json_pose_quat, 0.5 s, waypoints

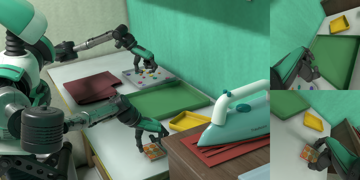R 488 -155 834, 1 0 -100, 95 32 0, 63, tips 15 8 124, 23 86 125, 7 86 125, -9 40 66, -21 39 60. L 530 281 928, -1 1 -100, -95 32 1, 13, tips 17 -28 107, 17 -67 108, 6 -43 74, -10 -40 66, -21 -39 60. Base. Camera 421 -1155 1505, 3 91 -41, 99 -9 -11
{"right": {"position": [0.488, -0.155, 0.834], "rotation": [0.003, 0.584, 0.812, 0.000], "gripper": 0.063, "thumb": [0.015, 0.008, 0.124], "index": [0.023, 0.086, 0.125], "middle": [0.007, 0.086, 0.125], "ring": [-0.009, 0.040, 0.066], "little": [-0.021, 0.039, 0.060]}, "left": {"position": [0.530, 0.281, 0.928], "rotation": [0.001, 0.582, -0.813, -0.006], "gripper": 0.013, "thumb": [0.017, -0.028, 0.107], "index": [0.017, -0.067, 0.108], "middle": [0.006, -0.043, 0.074], "ring": [-0.010, -0.040, 0.066], "little": [-0.021, -0.039, 0.060]}, "base": [0.000, 0.000, 0.000]}

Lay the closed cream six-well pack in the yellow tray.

{"right": {"position": [0.489, -0.154, 0.818], "rotation": [0.003, 0.581, 0.814, 0.000], "gripper": 0.069, "thumb": [0.015, 0.004, 0.124], "index": [0.023, 0.088, 0.125], "middle": [0.007, 0.088, 0.125], "little": [-0.021, 0.039, 0.059]}, "left": {"middle": [0.006, -0.044, 0.074], "ring": [-0.010, -0.041, 0.066], "little": [-0.021, -0.040, 0.059]}}
